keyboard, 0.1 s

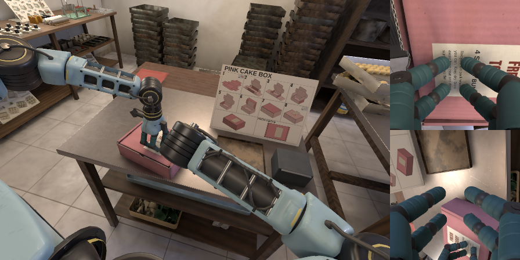R 61 417 367, 29 77 57, -35 64 -68, 20, tips 19 -18 131, 19 18 131, -19 18 131, -19 -18 131. L -106 507 488, 0 100 1, 45 -1 89, 11, tips 19 14 131, 19 -14 131, -19 -14 131, -19 13 131. Base. Camera 1447, 5 66 75, 100 -8 0

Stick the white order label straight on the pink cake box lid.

L> a1 r12 z30 thumb 0 9 0 index 0 -9 0 middle 0 -9 0 ring 0 9 0
